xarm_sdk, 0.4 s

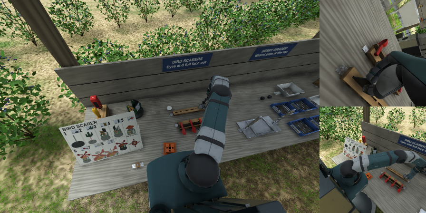R 539 -313 67, 21 33 -92, -98 4 -21, 15, tips 15 27 124, 21 57 125, 4 57 125. Base. Camera 13 160 852, 59 -10 -80, -17 -98 0
arm.set_servo_cartesian([539.1, -312.7, 67.0, -167.0, 19.0, -88.0])
arm.set_gripper_position(128)
arm.move_thumb(14.9, 27.4, 124.3)
arm.move_index(21.2, 57.0, 125.5)
arm.move_middle(4.2, 56.8, 125.3)
base.move(0.0, 0.0, 0.0)

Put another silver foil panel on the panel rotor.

arm.set_servo_cartesian([539.3, -312.8, 67.4, -166.9, 19.1, -88.0])
arm.set_gripper_position(11)
arm.move_thumb(15.0, 33.4, 124.3)
arm.move_index(21.2, 49.0, 122.5)
arm.move_middle(4.2, 49.8, 121.3)
